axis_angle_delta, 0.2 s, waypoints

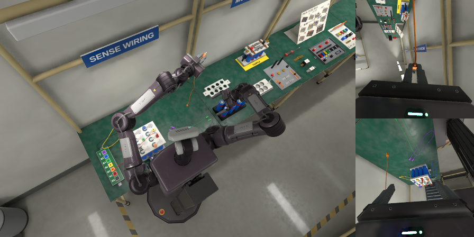R 268 -420 368, 23 63 -74, -94 34 0, 110. L 416 -342 723, 36 -91 -21, 93 31 21, 11. Base. Camera -115 204 1560, 33 -27 -91, -53 -85 7

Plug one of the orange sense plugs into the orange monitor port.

left position: 0.0 0.1 0.1; gripper: 0.0
base: 0.0 0.0 0.0
